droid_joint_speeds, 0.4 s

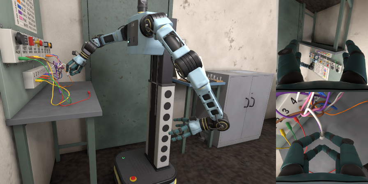R joints 74 47 -96 123 31 -84 -142, 496 -162 967, 63 -14 -77, -59 -73 -35, 8, tips 18 -11 130, 19 13 130, -19 5 127, -19 -5 128. L joints -13 50 -118 43 67 98 -97, 3 366 724, 64 -67 -39, 68 72 -12, 112, tips 19 66 131, 19 -66 131, -19 -66 131, -19 66 131. Torso joints 760. Base. Camera 467 991 1101, -36 -90 -24, -93 37 2

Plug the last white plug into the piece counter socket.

[-0.19, 0.12, 0.44, 0.20, -0.01, -0.08, 1.23, 1.00, 0.000, 0.000, 0.000, 0.000, -0.003, -0.002, 0.000, 0.000, 0.000, 0.000, 0.000, 0.000, 0.00, 0.00, 0.00, 0.00, 0.00, 0.00, 0.00, 0.00, 0.000, 0.000, 0.000, 0.000, 0.000, 0.000, 0.000, 0.000, 0.000, 0.000, 0.000, 0.000, 0.000, 0.000, 0.000, 0.000]
